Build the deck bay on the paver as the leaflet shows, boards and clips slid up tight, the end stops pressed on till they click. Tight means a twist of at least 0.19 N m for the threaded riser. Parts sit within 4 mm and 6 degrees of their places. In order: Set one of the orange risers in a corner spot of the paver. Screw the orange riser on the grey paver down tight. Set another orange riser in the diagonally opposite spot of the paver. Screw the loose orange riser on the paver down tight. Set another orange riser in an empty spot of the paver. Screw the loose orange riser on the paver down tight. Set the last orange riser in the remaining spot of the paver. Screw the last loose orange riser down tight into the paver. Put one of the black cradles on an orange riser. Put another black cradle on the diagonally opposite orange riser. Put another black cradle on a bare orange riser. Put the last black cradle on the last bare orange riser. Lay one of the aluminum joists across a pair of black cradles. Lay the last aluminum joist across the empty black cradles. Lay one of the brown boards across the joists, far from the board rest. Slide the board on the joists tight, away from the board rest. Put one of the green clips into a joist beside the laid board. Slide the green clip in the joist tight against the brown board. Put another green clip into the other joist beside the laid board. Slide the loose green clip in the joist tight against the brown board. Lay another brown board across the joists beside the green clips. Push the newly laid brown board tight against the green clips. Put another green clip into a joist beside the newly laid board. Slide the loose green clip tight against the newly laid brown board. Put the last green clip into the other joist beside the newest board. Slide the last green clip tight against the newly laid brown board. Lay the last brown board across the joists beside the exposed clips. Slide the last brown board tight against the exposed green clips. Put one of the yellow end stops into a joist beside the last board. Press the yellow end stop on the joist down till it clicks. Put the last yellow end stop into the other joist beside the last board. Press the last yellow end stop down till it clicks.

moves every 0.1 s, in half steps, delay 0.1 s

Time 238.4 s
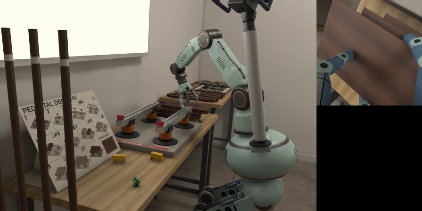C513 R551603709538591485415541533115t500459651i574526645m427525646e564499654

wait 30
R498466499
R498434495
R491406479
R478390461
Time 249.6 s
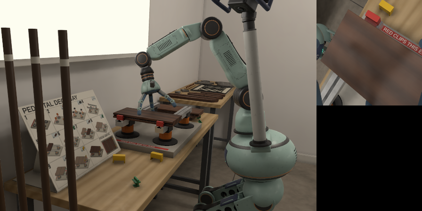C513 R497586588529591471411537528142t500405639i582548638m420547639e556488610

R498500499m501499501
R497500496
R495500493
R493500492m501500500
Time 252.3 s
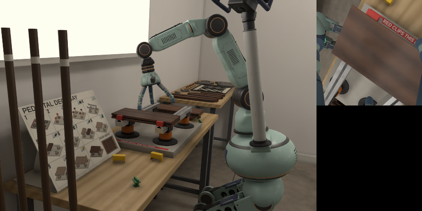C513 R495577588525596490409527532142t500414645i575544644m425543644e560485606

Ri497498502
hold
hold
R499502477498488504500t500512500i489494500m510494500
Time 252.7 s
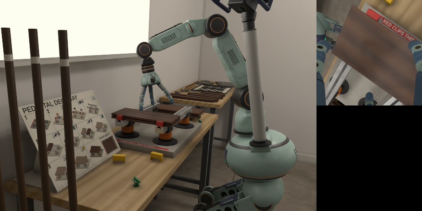C513 R495577588525596490409527532142t500418647i571541647m429541647e560485606

R494504452496476507500
R491504436495468509500i491495499m509494499
R488504433494466508500t500506499i492495499m509495499
R489506431494464508500t500506500i491494500m510494500
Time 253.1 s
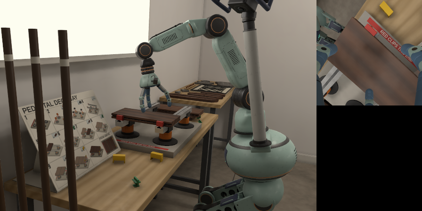C513 R493578575522597492403522511120t500431647i559534647m441534646e559486602

R490506429494464508500t500506500i490494500m511494500
R490504429494464508500t500506500i490494500m511494500
R490506429494464508500t500507500i490494500m511494500
R490506429494464508500t500508500i490494500m511494500
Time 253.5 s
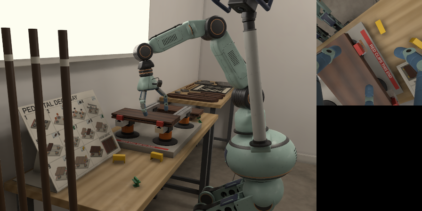C513 R491579559518598493403517482096t500439647i547527647m454527646e555488596

R490506429494464506500t500508500i490494500m511494500
R490504429496464507500t500508500i490494500m510494500
R488506428495464509500t500509500i489494500m510494500
R488506428495464509500t500509500i495497500m504497500
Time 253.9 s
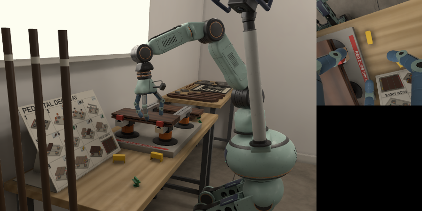C513 R489581543514599495411511455071t500449647i535520647m466520647e552492588

R489504431496464507500t500511500i495498500m504497500
R489504431496464507500t500512500i497498500
R490506429496464507500t500502500i498499500m502499500
R490506429496462507500t500509498i486492496m513493496
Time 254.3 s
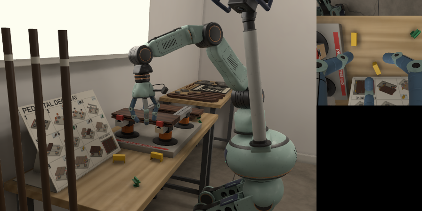C513 R486582528511599496427505432056t500461647i531518647m470517647e548498579

R488506428498462508500t500505500i499499500m501500500
R488506428499464506500t500514496i487492495m513493495
R488506428499464506500t500501501i505503502m494503502
R490506429499464506500t500498501
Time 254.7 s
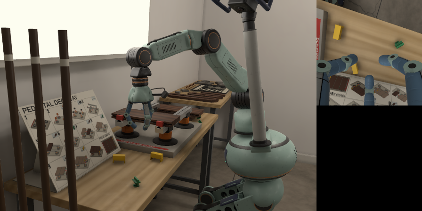C513 R484583512507600498449502414036t500471645i522512644m479512644e545506569

R490508429499462506500
R489514431499464506500
R490520434499466506500i502501500m499501500
R490530438499468506500
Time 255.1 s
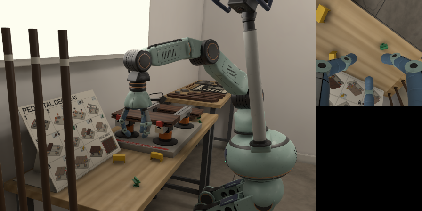C513 R481586497503600499474500403051t500466647i529517647m471517647e543517557

R492542442500470504500
R492552451500474504500
R493560462500480504500
R495566475501486503500
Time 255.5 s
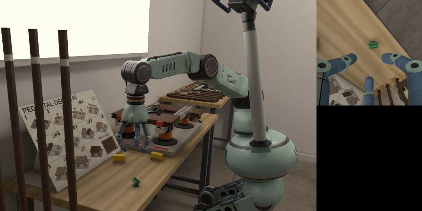C513 R480597486501600500494500400052t500466647i530517647m471517647e541532548

R497566485499492502500
R497562492
R499550497
R500528500500500500500
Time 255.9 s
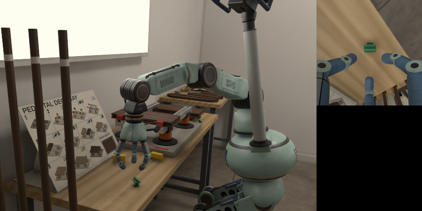C513 R479610484500600500498500400052t500466647i530517647m471517647e540537546

R500510500
hold
hold
R501512498
R502528496
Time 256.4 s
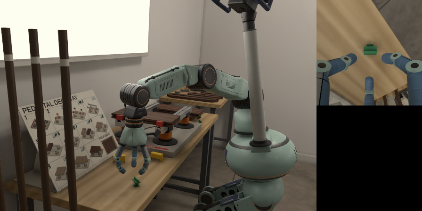C513 R479611484500600500498500400052t500466647i530517647m471517647e540538546

R501534498
R501534498
R500532500
R500528500
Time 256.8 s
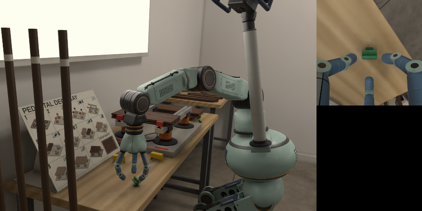C513 R480619483500600500498500400052t500466647i530517647m471517647e539541545

R500516500
hold
R500500500
hold
Rt500506500i495497500m504497500
hold
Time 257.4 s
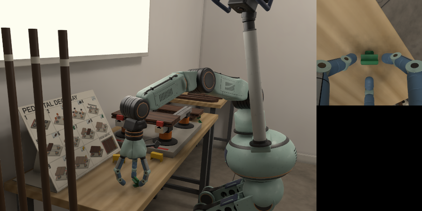C513 R480622483500600500498500400052t500466647i530517647m471517647e539542545

Rt500506500m504498500
Rt500506500i495497500m504498500
Rt500506500i495497500m504498500
Rt500506500i495497500m504498500
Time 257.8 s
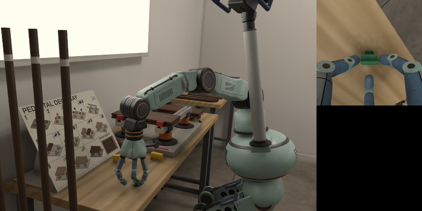C513 R480622483500600500498500400038t500474647i524513647m476514647e539542545

Rt500501500i499500500m504498500
Rm504498500
Rm504498500
Rm504497500
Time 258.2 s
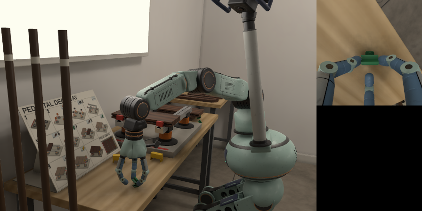C513 R480622483500600500498500400033t500476647i522514647m480512647e539542545

Rm504497500
Rm504497500
Rm505498500
Rm505498500
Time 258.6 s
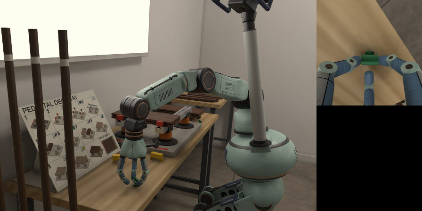C513 R480622483500600500498500400030t500476647i522514647m485509647e539542545

Rm505498500
Rm505497500
Rm505497500
Rm505497499
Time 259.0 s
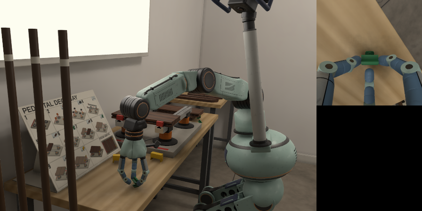C513 R480622483500600500498500400026t500476647i522514647m490506647e539542545

Rm505497499
Rt500503499i497498499m502499499
Rt500506498i493495497m504497497
Rt500509496i489493495m507495494
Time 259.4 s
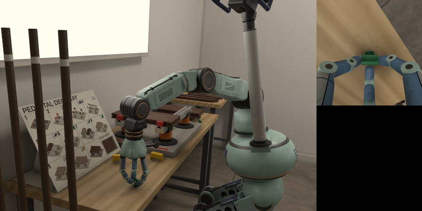C513 R480622483500600500498500400021t500476647i522514647m495503646e539542545

Rt500509496i489492495m508495495
Rm505497497
Ri491490496m502499500
Rt500509497m501500500
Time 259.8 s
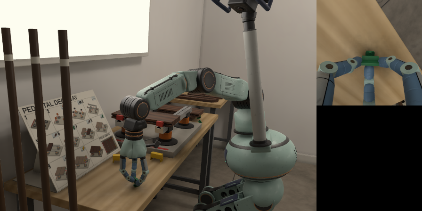C513 R480622483500600500498500400015t500478646i519514646m499500642e539541545

Ri492490496
R500498500t500510496i490488494m503499498
R501480503t500514494i485485491m508497495
R502462505500504500500
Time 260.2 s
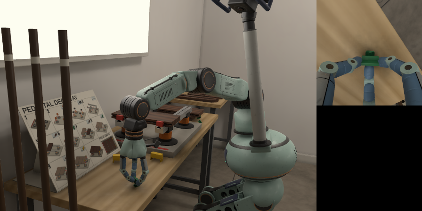C513 R480621484500600500498500400015t500478646i519514646m499500643e539540545

R507454517502512501500t500515493i485484490
R513458532503522499500
R519456551504536497500
R522458566505546498500
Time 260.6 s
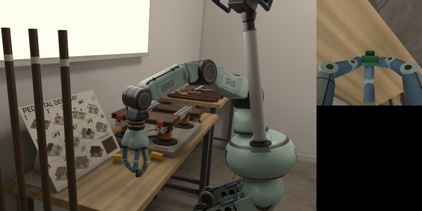C513 R482611489500600501485501401014t500478646i519514646m500500642e541527551

R529454583505558498500t500514494i486483491m507497496
R535450597507568499500
R535448605509572500500
R536448603509574500500
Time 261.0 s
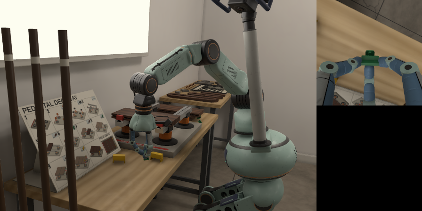C513 R488601508501600505443504418014t500478646i520513646m500500643e546507565

R536450603509574500500
R537450605511574501500i486483490m506498496
R535452605510570503500
R537452605510570503500i486482490m505499497
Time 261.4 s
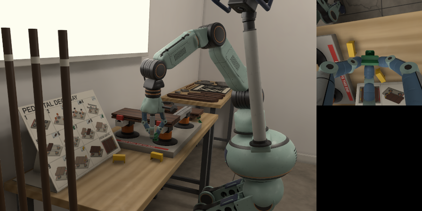C513 R496590531503600509408506461015t500478646i520513646m500500643e555492581

R538454608510566503500
R536458607510562503500
R536460607509556505500
R538464608509552505500
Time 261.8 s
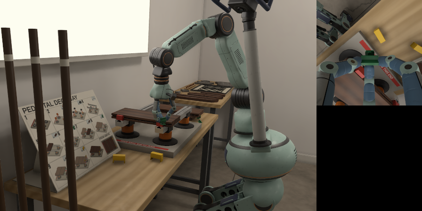C513 R504581554505599513401504509015t500478646i520512646m500500642e567482596

R539466611509548505500m504500498
R535470609509542505500
R536472612507540504500
R539474611507536504500
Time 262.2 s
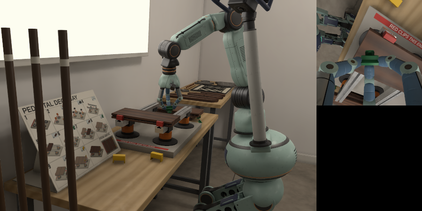C513 R513574579506599516410498543015t500478646i520512646m500500643e582476607

R540478614507532504500t501515493i486482490m503500499
R539480615508528502500
R537482614506524501500
R538484613505520503500
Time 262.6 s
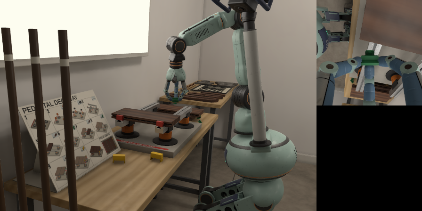C513 R522569604507598518423494563015t500478646i521512646m500500643e597473612

R538486613505516503500t501515493m502501500
R539488615504514502500
R538492617504510502500
R537494614504508500500
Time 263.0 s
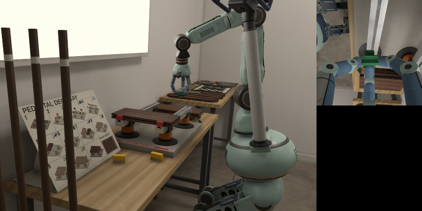C513 R531566629507598519432491572015t500478646i521512646m501500643e607472608

R537494614
R537496619504502500500t501515493i485482490m500501500
R537502619
R538512617
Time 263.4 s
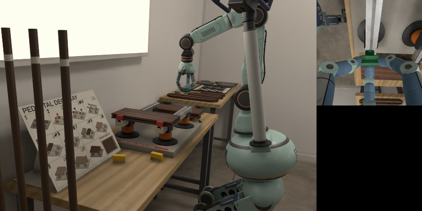C513 R539566654507598520434490575015t500478646i521512646m501500643e605472602

R534534611
R531556600
R523576573
R515590549
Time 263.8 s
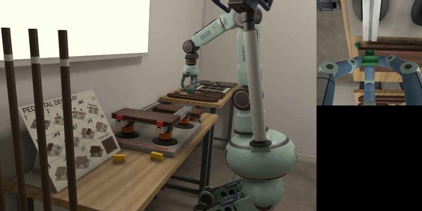C513 R547575676508598520435490575015t500478646i521512646m500500643e593473608

R507578526
R502558510t501515493m499501501
R499530502
hold
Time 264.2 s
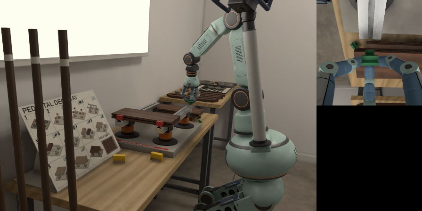C513 R548590680508598520434490575015t500478646i521512646m500500643e587475614

hold
R499500502
hold
hold
R497500492499502502500
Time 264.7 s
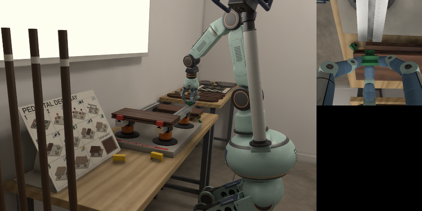C513 R548590680508598521434490574015t500478646i521512646m500500643e587475614

R495500484498504504500
R495500484498506504500
R497500485498506504500
R498500487
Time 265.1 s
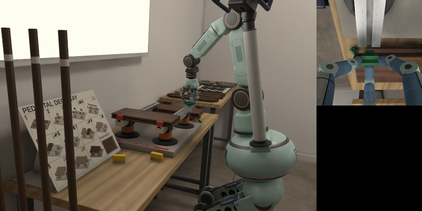C513 R547590677506598519437489577015t500478646i521512646m500500643e588475613

R497500489
R497502494
hold
R499504497
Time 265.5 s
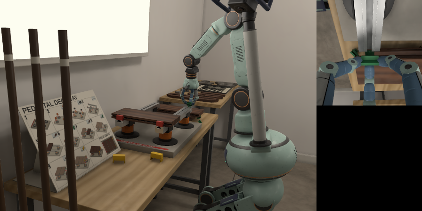C513 R547591675506598519437489577015t500478646i520512646m500500643e588475613

hold
R499502497
R499502497
R499500497
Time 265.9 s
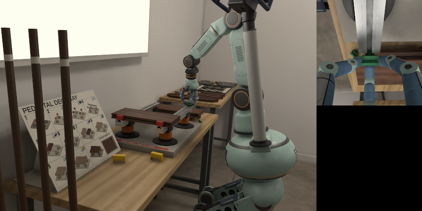C513 R546591675506598519437489577015t500478646i521512646m500500643e588475613

R499496497
R499496497
hold
hold
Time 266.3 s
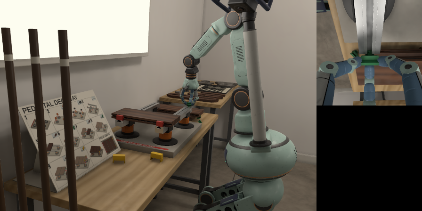C513 R546591674506598519437489577015t500478646i521512646m500500643e588474612

R499500497496500503500
R497500496491500504500
R497500496486500506500
R497502496483500507500
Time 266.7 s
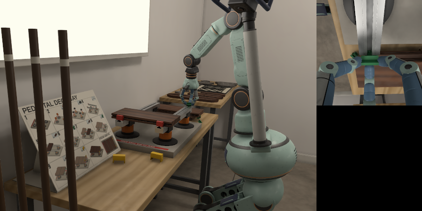C513 R546591673503599513438492578015t500478646i521512646m500500643e588475613

R497500492486500506500
R495500488490500506500
hold
R499500497497500501500
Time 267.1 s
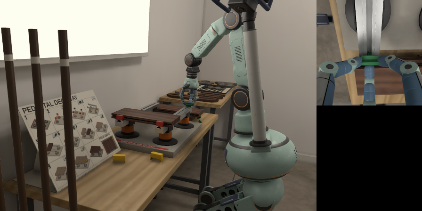C513 R545591672500600505438496578015t500478646i521512646m500501643e587475614

hold
hold
R489500474
R479500446
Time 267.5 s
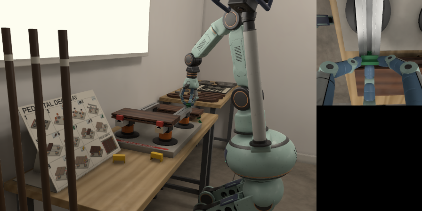C513 R544591670500600505438496578015t500478646i521512646m500501643e588475613

R471500426497500501500
R468500415
R467500413
R465500412496500500500
